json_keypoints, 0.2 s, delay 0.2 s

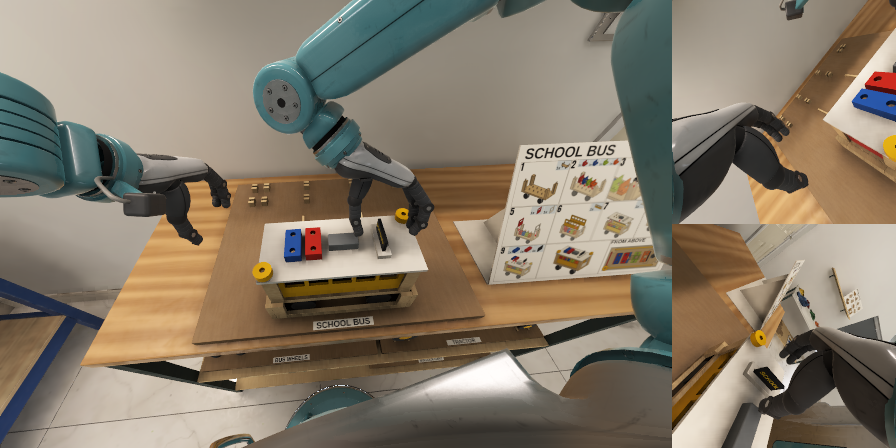R 345 -160 210, -35 -2 -94, -26 -96 11, 69, tips 15 5 124, 24 89 125, 6 89 125. L 440 108 214, 0 1 -100, -91 41 0, 63, tips 15 -7 124, 24 -86 125, 7 -86 125. Base. Head -16 50. Camera 151 -22 485, 62 -18 -77, -28 -96 0
{"right": {"points": [386.5, -158.1, 322.6, 356.7, -117.5, 204.9, 333.5, -203.2, 215.1], "thumb": [15.5, 4.7, 124.2], "index": [24.0, 89.1, 125.4], "middle": [6.4, 89.2, 125.3]}, "left": {"points": [440.0, 107.6, 334.1, 402.3, 125.7, 214.2, 478.2, 91.2, 214.1], "thumb": [15.0, -7.3, 124.5], "index": [24.0, -85.6, 125.4], "middle": [6.6, -85.8, 125.4]}, "base": [0.0, 0.0, 0.000], "head": [-0.286, 0.873]}

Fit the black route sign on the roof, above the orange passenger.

{"right": {"points": [388.7, -167.3, 356.2, 356.0, -131.9, 237.5, 349.7, -221.0, 246.5], "thumb": [15.5, 4.3, 124.2], "index": [24.0, 88.8, 125.3], "middle": [6.4, 88.9, 125.2]}, "left": {"points": [440.1, 107.5, 333.9, 402.2, 125.6, 214.0, 478.5, 91.0, 213.9], "thumb": [15.1, -7.3, 124.5], "index": [24.0, -85.3, 125.3], "middle": [6.5, -85.6, 125.4]}, "base": [0.0, 0.1, 0.000], "head": [-0.283, 0.872]}
